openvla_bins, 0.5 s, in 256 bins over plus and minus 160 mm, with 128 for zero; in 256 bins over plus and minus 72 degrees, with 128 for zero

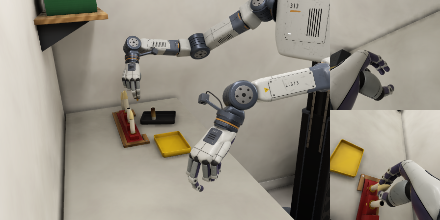R -123 -67 1384, 6 93 37, -1 37 -93, 11, tips 15 34 124, 23 60 125, 6 59 125, -10 43 56, -22 41 51. L 98 172 775, 5 93 37, 77 -28 57, 32, tips 15 -23 125, 24 -70 125, 6 -71 126, -10 -40 66, -22 -39 60. Base. Camera 648, -5 -92 -38

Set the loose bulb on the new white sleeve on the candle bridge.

101 147 146 128 122 126 0 128 128 128 128 128 128 128 128 128 128 128 128 128 128 128 128 128 128 128 128 128 86 128 128 128 128 128 128 128 128 128 128 128 128 128 128 128 128 128 128
